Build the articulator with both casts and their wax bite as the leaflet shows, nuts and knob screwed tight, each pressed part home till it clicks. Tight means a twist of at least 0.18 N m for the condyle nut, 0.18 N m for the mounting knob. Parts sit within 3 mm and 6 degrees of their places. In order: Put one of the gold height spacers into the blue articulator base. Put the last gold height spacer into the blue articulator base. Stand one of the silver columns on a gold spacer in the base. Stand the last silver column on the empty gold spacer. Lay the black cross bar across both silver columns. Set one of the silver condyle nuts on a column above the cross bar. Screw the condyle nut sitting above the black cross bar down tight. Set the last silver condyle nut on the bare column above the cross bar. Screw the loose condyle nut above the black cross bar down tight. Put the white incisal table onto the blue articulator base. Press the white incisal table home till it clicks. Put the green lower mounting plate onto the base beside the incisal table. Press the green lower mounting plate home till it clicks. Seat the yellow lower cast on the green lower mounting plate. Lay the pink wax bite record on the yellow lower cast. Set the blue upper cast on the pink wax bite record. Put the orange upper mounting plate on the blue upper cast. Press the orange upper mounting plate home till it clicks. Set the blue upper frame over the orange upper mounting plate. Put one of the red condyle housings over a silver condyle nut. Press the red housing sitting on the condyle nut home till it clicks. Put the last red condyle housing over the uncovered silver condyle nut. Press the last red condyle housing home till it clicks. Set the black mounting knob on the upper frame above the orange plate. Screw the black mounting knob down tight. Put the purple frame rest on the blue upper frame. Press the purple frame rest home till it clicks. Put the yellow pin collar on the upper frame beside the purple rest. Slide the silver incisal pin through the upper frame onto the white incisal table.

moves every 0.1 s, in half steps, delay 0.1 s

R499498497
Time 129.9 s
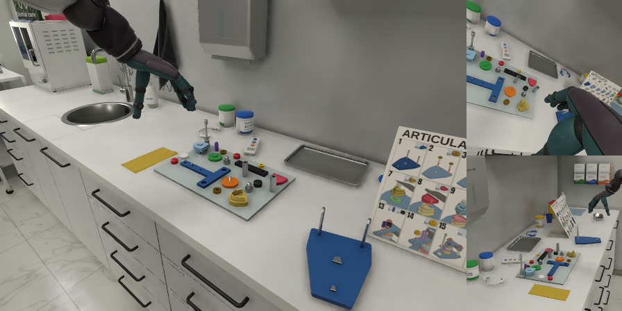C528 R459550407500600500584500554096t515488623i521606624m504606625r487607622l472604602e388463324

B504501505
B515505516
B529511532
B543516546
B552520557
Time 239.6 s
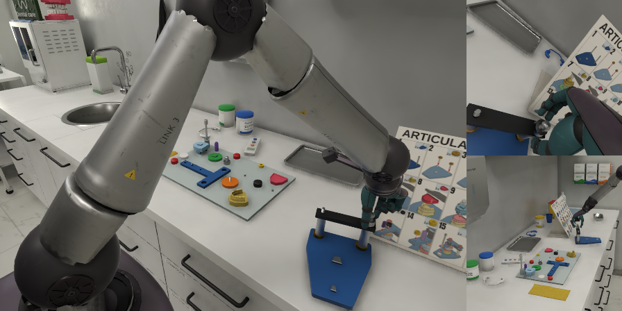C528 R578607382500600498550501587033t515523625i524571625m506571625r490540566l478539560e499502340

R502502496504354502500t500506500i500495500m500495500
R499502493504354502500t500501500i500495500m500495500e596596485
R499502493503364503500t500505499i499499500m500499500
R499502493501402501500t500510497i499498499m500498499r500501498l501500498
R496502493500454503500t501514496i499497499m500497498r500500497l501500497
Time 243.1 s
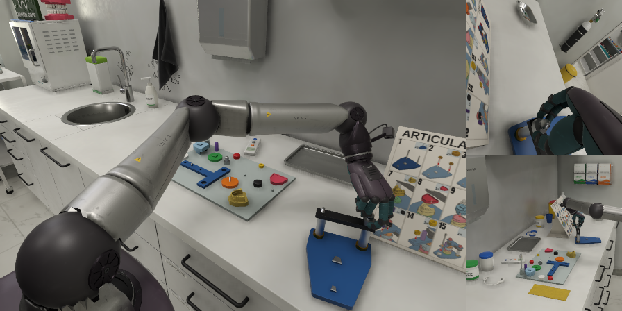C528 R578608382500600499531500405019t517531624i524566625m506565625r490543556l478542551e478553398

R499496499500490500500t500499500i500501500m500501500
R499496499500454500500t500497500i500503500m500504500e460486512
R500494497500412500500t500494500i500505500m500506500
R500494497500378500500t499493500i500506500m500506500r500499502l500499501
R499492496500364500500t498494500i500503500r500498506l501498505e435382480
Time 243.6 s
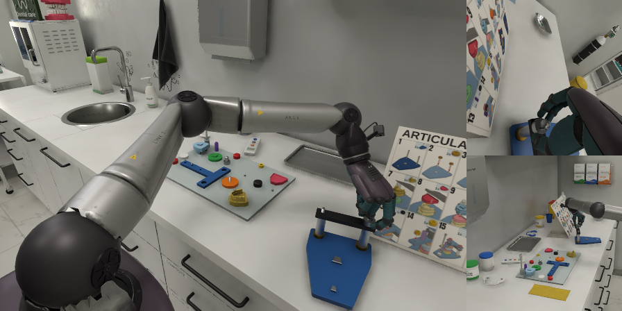C528 R578607382499600500554500416028t517527624i524570625m506570625r490543556l478542551e474550399

R498494494500362497500m501501500r500499504l500498504e466348450
R499494493500368497500r500497504l501499506
R499496493500374497500r500498504
R498494494500380497500l501500504
R499494496502386496500l500500502
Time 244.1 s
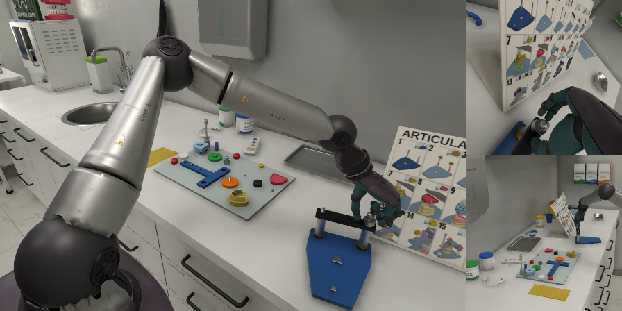C528 R577608381498600500600502497035t515522624i524572625m507572625r490539564l479539558e473515382

R500490500502390496500r500501502
R501488501503390495500e603426305
R503488503503386495500e595464330
R503490500504378496500e592496363
R503492500504370496500
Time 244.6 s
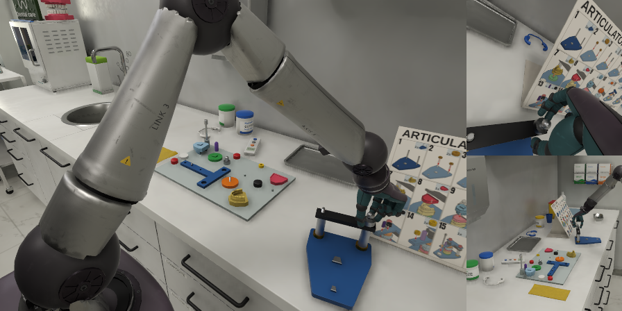C528 R577608381499600498575502566035t515522624i524572625m507572625r490540566l479539559e492500347

R504496499504362499500t500504500i500495500m500496500
R501498499504358499500
R502500496504356502500t500504500i500495500m500496500
R499502493504356502500t500503500i500495500m500496500
R499502493503368503500t499502500i499499500m500499500
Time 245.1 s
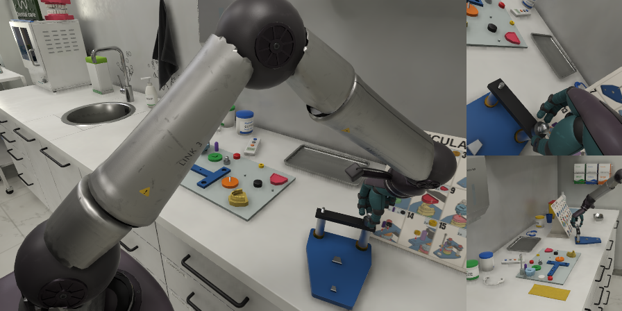C528 R578607382501600500492500600027t516525624i524566625m507567625r490540566l479539559e510511337

R498502491501406501500t500506498i499498499m500499499r500500499l500500499
R499500493500460503500t500510497i499497498m499497498r500500497l501500497e525536507
R498500494500532503500t500511497
R496498496500588500500t500508499i500497500r500500497
R497498497500626500500m500497500r500500497l500500498
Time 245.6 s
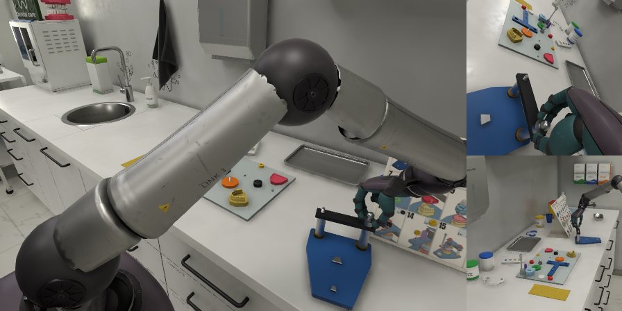C528 R578608381500600500465500594020t515529623i523564624m506565624r490540563l479540557e516518337

R497496497500642500500t501508499i499496500l500500498e410412513
R499498499500648500500t502509498i499496499m500496499r500500497l500500498
R499498499500646500500r500500497l500501498
R499498499499634499500t502512497i499494499m500494499l500501498
R499498499499618499500r499501498l500501498
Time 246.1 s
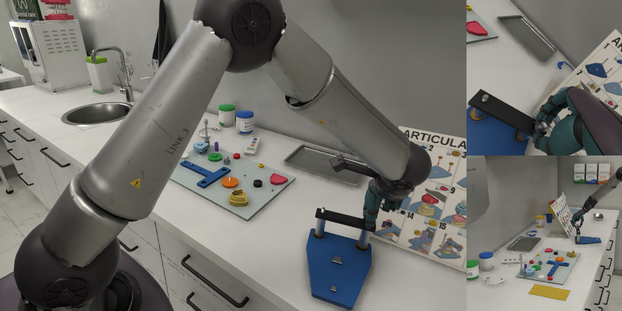C528 R578608381499600500561500579019t515529624i523563625m506564624r491540558l479540553e497501342

R497498500499600499500l500501498
R497498500500586497500
R497498500500576497500t503511497i499494498r500501499
R497498500499572499500t503509498m500495498
R497498500499568499500r500501499
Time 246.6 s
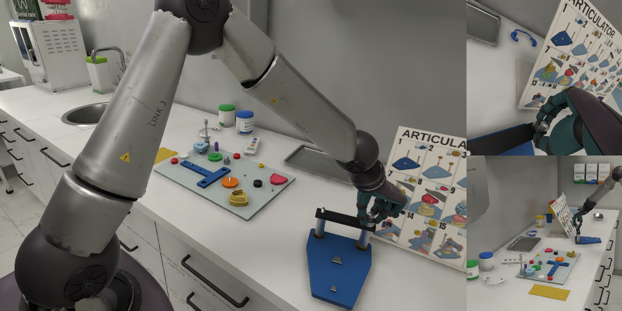C528 R578608381500600500593500535019t515530624i524563625m506564625r490541557l478541552e486501356

R497498500499568499500r500501499e419588649
R497498500499570499500t502510497r500502499
R497498500497576500500i499493498m500494498
R497498500497588500500
R497498500497602500500
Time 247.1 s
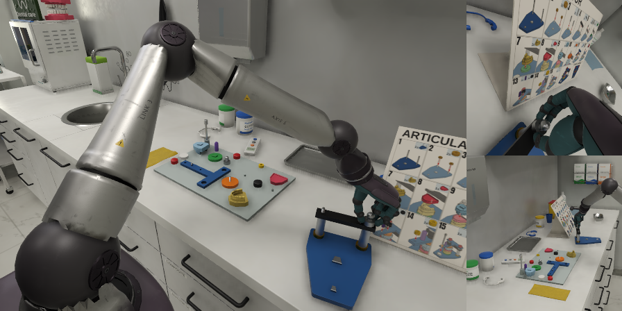C528 R578608381500600500599500483018t515531624i524564625m506564625r490543556l478541551e469521388

R499498501499622499500t503510498
R497498500499624499500
R497500497499594499500
R496500496t505508498i498494498m500494498
Rt505505499i498495499m500497499
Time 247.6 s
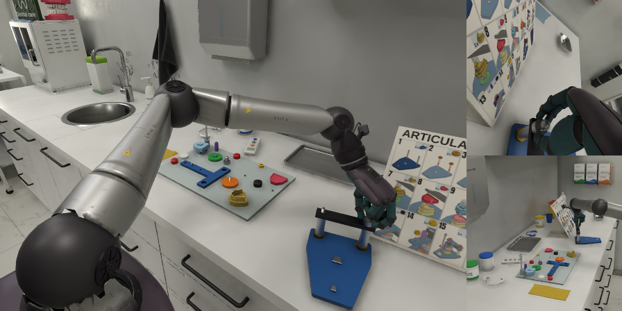C528 R578608382500600500567500426019t514530624i524564625m506564625r490543556l478541551e469546399

R499500499t505504499i498496499
Rt504503499i499496499m500498499r500499501
Rr500499502l500500501
R500500500500514500500t502506498i499494498m500497498
R500500500500552500500t501510498i499492498m500495498e540538497
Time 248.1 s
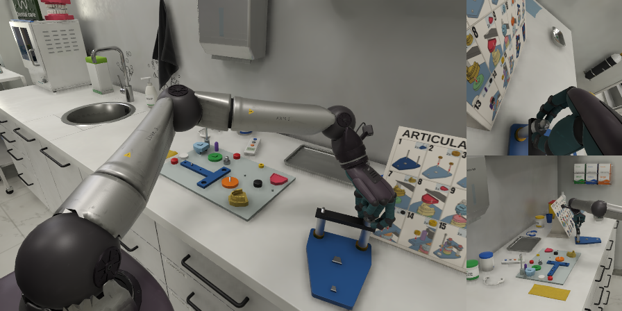C528 R578608382500600500564500423020t518530624i524565626m506564625r490542557l478541552e469547399

R500500500500580500500t500511497m500494498r500501499l501500499
R499500499500572500500i499492498
Rt500508498l500500499
R495498497i498494498r499500499
Rt503509498m500492497
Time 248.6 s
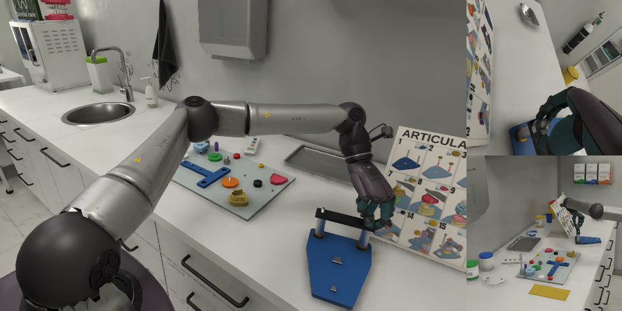C528 R578608382500600499532499405018t515531624i524563625m506565625r490543556l478541551e478553398

Rm500493497
hold
Rt502506499i499496499m500496499
R496498498t500501500i500499500m500499500
R496496498500488500500t500498500i500501500m500502500
R496496498500454500500t500496500i500503500m500504500
R499494499500416500500t500493500i499506500m500507500r500500501l500500501e434460513
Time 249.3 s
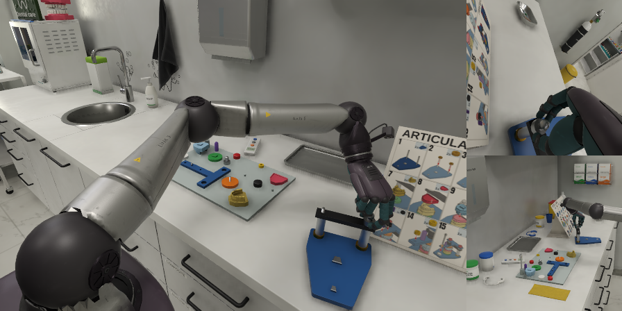C528 R578608382500600500536500407023t516528624i525567626m506566625r489543556l478541551e476552398

R499494496500390500500t499493500i499507499m500507500r500500503
R499496496500378500500m500504500r500499504l501498505
R500496494499374499500i500502500r500498507l501499503
R500500494499376499500l501497504e491348436
R500502494499388496500r500500503l501498503
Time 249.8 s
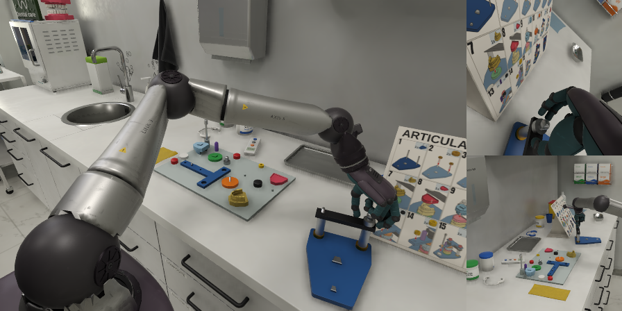C528 R578607382498600500587502450036t515522624i524573625m506573625r490541562l478540555e467539397

R498502494499404496500i500499500r500500502l501499503
R499500496499420496500r500500502
R500498497500434497500
R499496499500456497500l500501501
hold
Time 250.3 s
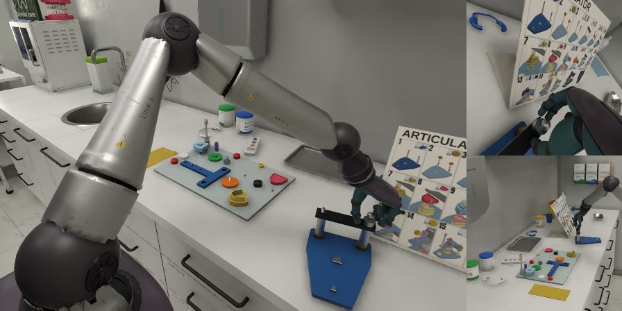C528 R578608381500600499600500510036t515521624i524572626m506573625r490541566l479539559e476510375

R499496499
Rt500508500i500491500m500492500
Rt500511500i500488500m500488500
Rt500503500i500497500m500497500
Rt501506499i499497499m500498499r500500499
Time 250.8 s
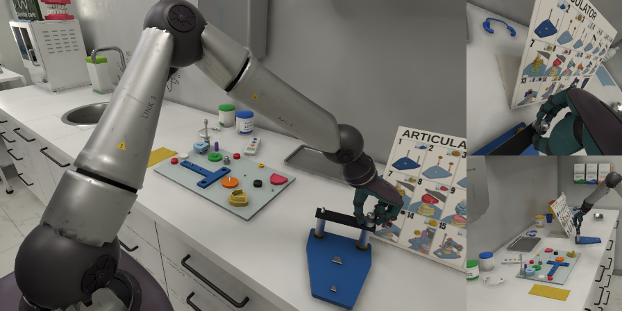C528 R578608381501600499599500514023t515528624i524566626m506566625r490541566l478539559e477508373

Rt501512496i499494497m500496497r500500497l501500498
Rt502520493i498490496m500492496
R499498499500504500500t502518494r500500497l501500497
R500498500500518500500t502518494i498489497m499492497r500500497
R500498500500532500500l501500498
R500498500500544500500r500500497l500500498
R499498499500552500500l500500498
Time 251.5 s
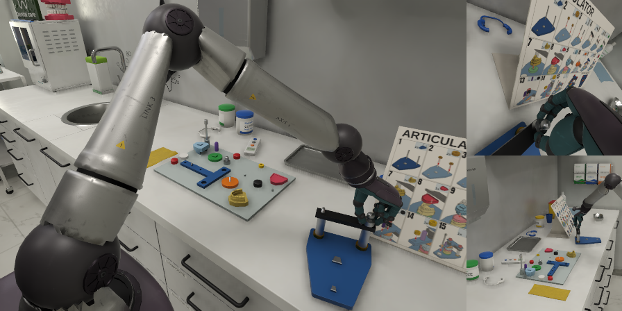C528 R578608381500600499600500507018t514531623i523564625m506564624r490541561l479539556e475511377

R499498499500558500500
R499498499499566499500t506518494r500501497l500501498
R499498499499578499500e468632582
R499498499499590499500
R499498499500598500500t508518494r500501499l500501499
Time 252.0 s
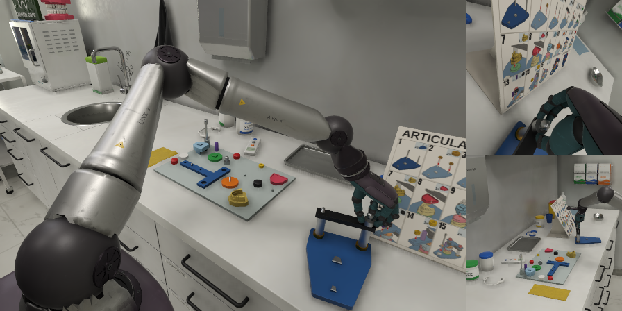C528 R578608381500600499593500463017t511531623i524564625m506564624r490541557l478540552e466534396

R499500499500596500500
R499500499499570499500
Rt510518494r500501499l500501499e518544508
hold
hold
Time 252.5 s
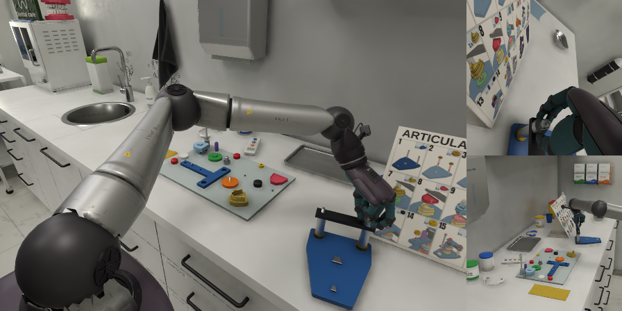C528 R578608382500600499566499425017t514532623i524564625m505564624r490542556l478542551e469548400

hold
hold
R499500496503522500500
R497500497503544500500t505517495i498489497
R497500497501562501500
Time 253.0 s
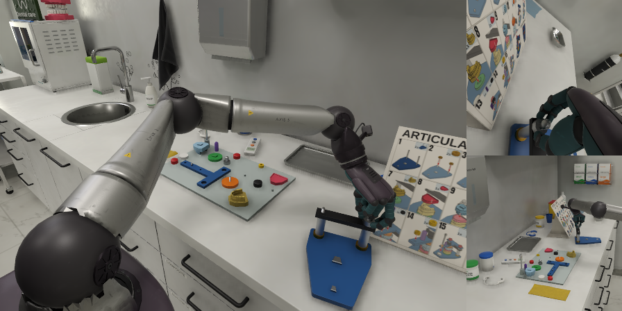C528 R578608382500600499561499421017t515532623i524564625m505564624r490543556l478542551e470550400

R497500497500566500500
R496500496499552501500
hold
hold
hold
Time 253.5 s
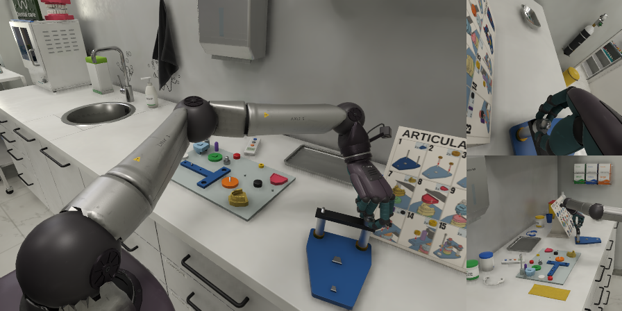C528 R578608382500600499533499406017t513532623i525563625m505565624r490543556l478542551e478554398

hold
hold
Rt506517494i497487496m501494498
hold
Rt503509497i498493498m500497499
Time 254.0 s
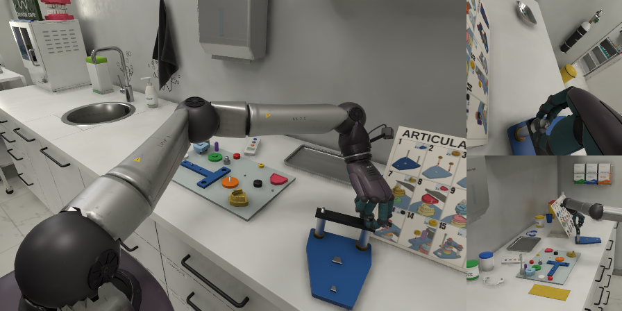C528 R577608382500600499531499405017t516532624i524565626m506563624r490543556l478542551e478553398

R501498499t499500500i501500500m499500500e503510500
R501498499501486499500t500498500i500502500m499502500
R500496497501458499500t500496500i500504500m500504500
R500496497503434500500t501492500i499507499m500508500r500499502l500499501
R499496496500418500500t500492501m501510501r500497503l501497503
R499496496500410500500i500503500m501505501r500498506l500499504
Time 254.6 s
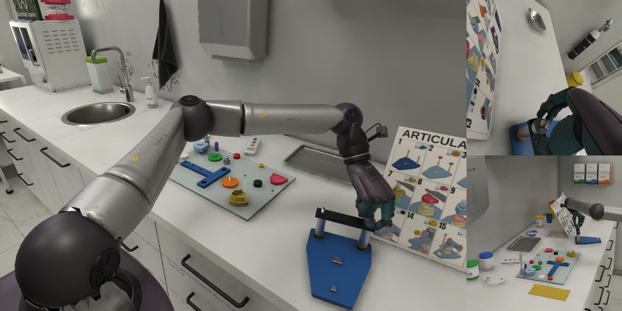C528 R578608382500600500551500414030t516525624i524571625m506569624r490542557l478541551e472550399

R499500496499408499500r500499504l501499503e452428491
R499500496499410499500r500500503l501499505
R499500496499414499500r500500502
R500500497499430499500r500500502l500500504
R499498496499454499500r500500502l500500502
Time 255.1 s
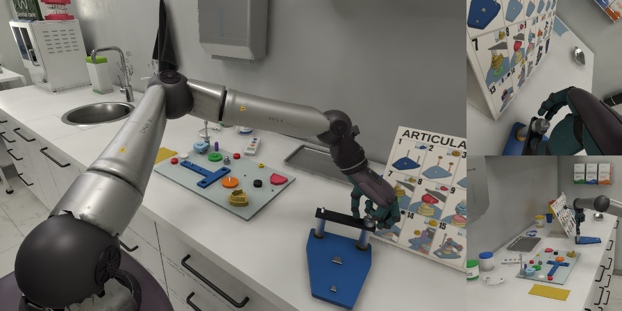C528 R578608382500600500590500457036t515521625i524573625m506572625r490540563l479539558e466533395

Ri499500500r500500502
Rr500500502
Rt500512500i500488500m500489501
Ri500488500
Rt500503499i500497500m500498500
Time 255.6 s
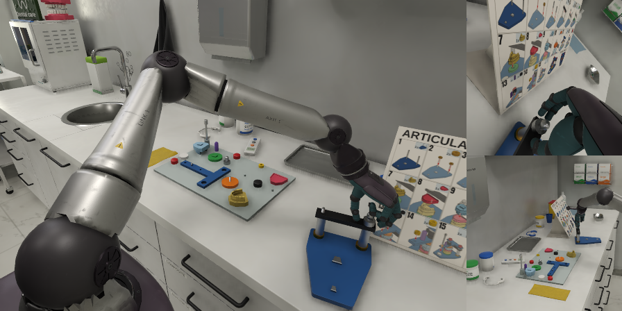C528 R578608381500600499596499471026t515526625i524567626m507567626r490540565l479539559e466529393

R499500499t500505498i499498499m500499498l500500499
Rt501513495i499494497m499496496r500500497l500500498
Rt502520493i498490496m499491496l501500497
R499498499501510499500t502518494r500500497
R500498497501528499500i498489497r500500497l501501497
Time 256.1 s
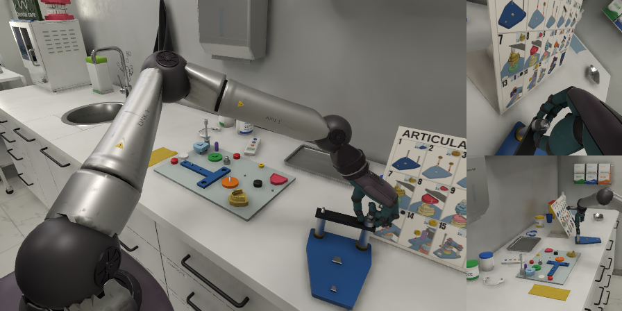C528 R577608381500600499596499470018t515532623i524566625m506564624r490540563l479539557e466529393

R500498497500548500500r500500497
R500498497500562500500r500500497l500500498e502592538
R499500499500570500500t503514496i499491498m500495499r500500497l500500498
R499500499500574500500t504511497i499493498m500496499l500500498
R499500499500564500500t506512497r500501498l500501498
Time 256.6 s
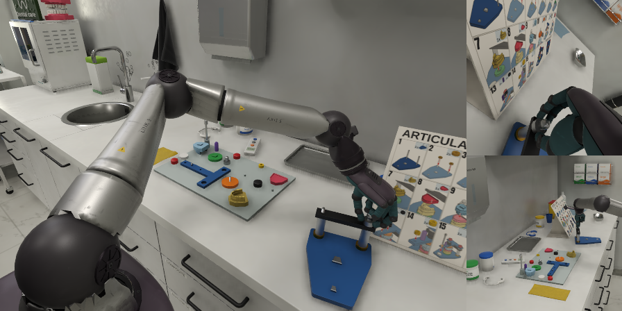C528 R577608382500600500583500445017t512532623i524565625m506564624r491540559l479539554e465541398

R499500499500544500500t507514496i498492498m500494498
Rt508517495i498491497m500493497r499501499l500501499
Rt509517495i498489497r499501499l500501499
R501500499t510517495
Rr500501499l500501499
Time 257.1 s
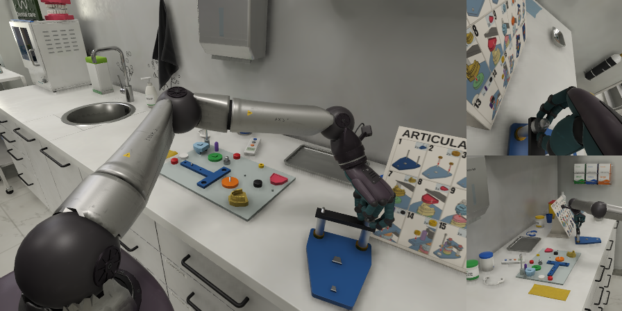C528 R577608381500600499564499424016t510533623i524565625m506563624r490541557l478541552e469549400

hold
R501500499500512500500t511517494i497488496r500502499
R501500499500532500500
R501500499500552500500
R501500499500564500500t513517494e555536489
R501500499500558500500
